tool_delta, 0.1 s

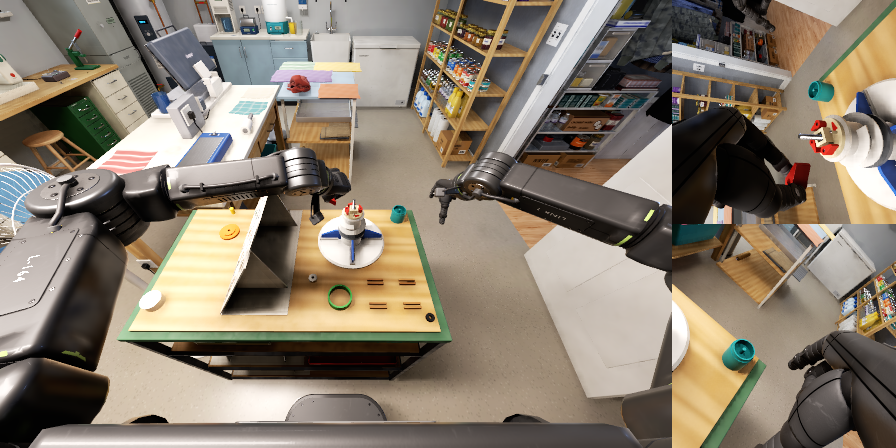R 278 435 443, 0 100 0, 0 0 100, 61, tips 13 -11 103, 12 89 104, 6 37 62, -8 34 56, -18 32 50. L -11 395 436, -22 87 44, -89 0 -45, 2, tips 13 -28 105, 13 -49 106, 6 -37 56, -8 -35 50, -18 -34 45. Base. Head 0 49. Camera 667, 0 75 66, 100 0 0

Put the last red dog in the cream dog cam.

R500500500t500500500i500500500m500500500r500500500l500500500 L525448542506500509498t500491498i502509497m500500500r500500500l500500500 B500500500 E500500
